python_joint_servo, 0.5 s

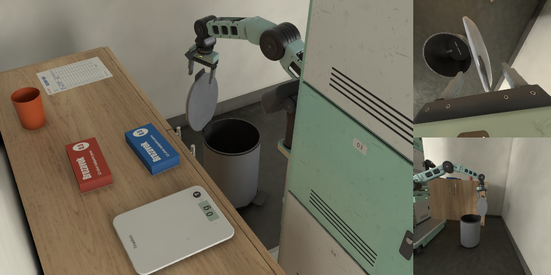R joints -15 55 1 52 1 65 73, 893 80 599, 13 8 -99, 83 53 15, 84. Torso joints 274. Camera -548 799 1589, 69 -35 -63, -47 -88 -2
arm.servo_j([-0.267, 0.959, 0.022, 0.905, 0.026, 1.132, 1.274])
arm.gripper.move(0.084)
torso.move(0.274)

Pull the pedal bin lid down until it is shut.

arm.servo_j([-0.162, 0.669, 0.079, 1.545, 0.087, 0.640, 1.157])
